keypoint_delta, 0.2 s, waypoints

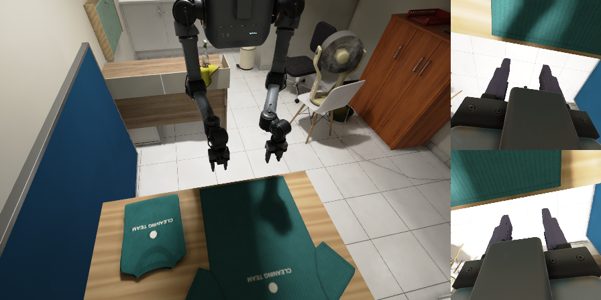R -24 852 647, 0 100 -1, -98 -1 -19, 50. L 249 852 702, 0 100 0, -98 0 -19, 49. Base. Camera 1838, 1 75 67, 100 -1 0

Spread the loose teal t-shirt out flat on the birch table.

R499520499502499502502500502 L500520501500500498500499498 B500500500
